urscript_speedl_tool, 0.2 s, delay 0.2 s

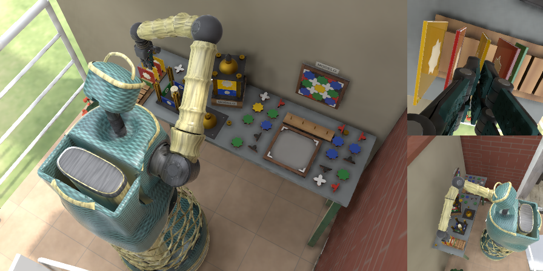R -379 1571 1320, 0 100 -1, -51 0 -86, 3. Base. Camera 1678, -5 87 49, 100 6 0

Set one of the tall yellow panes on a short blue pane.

speedl(in_tool([0.000, -0.001, -0.204, 0.03, 0.00, -0.01]), a=5)
rq_move(255)
set_base([0.000, 0.000, 0.00])
